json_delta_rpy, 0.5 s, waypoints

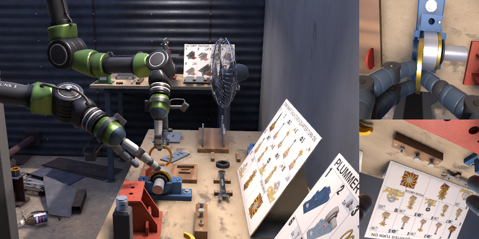R 449 -201 989, 67 22 -71, -49 85 -21, 102, tips 0 -60 145, 12 59 147, -12 59 147. L 461 14 963, 0 0 -100, 0 -100 0, 1, tips 0 9 146, 12 -10 147, -12 -9 147. Base. Camera 594 -1108 1350, -6 96 -27, 100 7 0

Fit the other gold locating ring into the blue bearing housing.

{"right": {"position": {"x": 0.0, "y": 0.1, "z": 0.0}, "thumb": {"thumb_x": 0.0, "thumb_y": 0.1, "thumb_z": 0.3}, "index": {"index_x": 0.0, "index_y": 0.3, "index_z": -0.1}, "middle": {"middle_x": 0.0, "middle_y": 0.3, "middle_z": -0.1}}, "left": {"position": {"x": 0.3, "y": -2.7, "z": -15.3}, "rotation": {"roll": -0.5, "pitch": -0.5, "yaw": 0.0}, "grip": 0.00, "thumb": {"thumb_x": 0.0, "thumb_y": -8.7, "thumb_z": -3.8}, "index": {"index_x": 0.0, "index_y": 6.7, "index_z": -2.4}, "middle": {"middle_x": 0.0, "middle_y": 8.7, "middle_z": -3.7}}, "base": {"forward": -0.1, "left": 0.0, "turn_left": 0.0}}
